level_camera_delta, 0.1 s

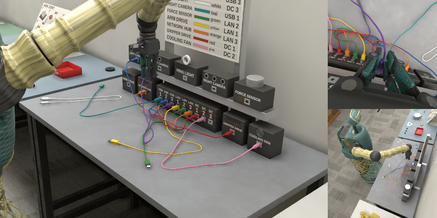R -54 563 1673, 2 100 1, -63 1 77, 15. Camera 751, 1 39 92, 100 -1 0

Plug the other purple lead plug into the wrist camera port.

R481495534501500500485
